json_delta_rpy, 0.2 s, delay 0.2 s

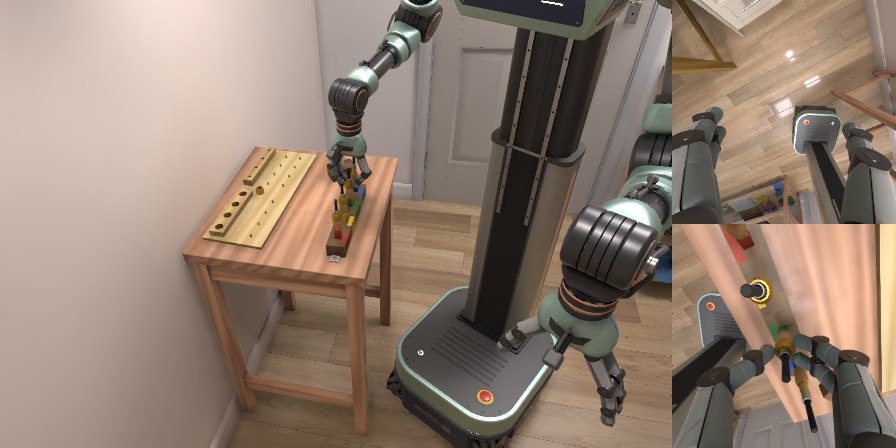R 231 -316 113, 1 -3 -100, 19 -98 3, 19, tips 0 -19 145, 12 18 146, -12 17 146. L 524 335 253, 0 0 -100, 0 -100 0, 126, tips 0 75 145, 12 -74 147, -12 -74 147. Base. Camera 972 410 850, -52 -56 -65, -69 72 -6

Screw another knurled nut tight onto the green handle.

{"right": {"position": {"x": 0.0, "y": -0.8, "z": -0.7}, "rotation": {"roll": 0.0, "pitch": 0.1, "yaw": 24.5}, "grip": 0.18, "thumb": {"thumb_x": 0.0, "thumb_y": -0.6, "thumb_z": 1.3}, "index": {"index_x": 0.0, "index_y": 0.8, "index_z": 1.1}, "middle": {"middle_x": 0.0, "middle_y": 2.3, "middle_z": 1.1}}}
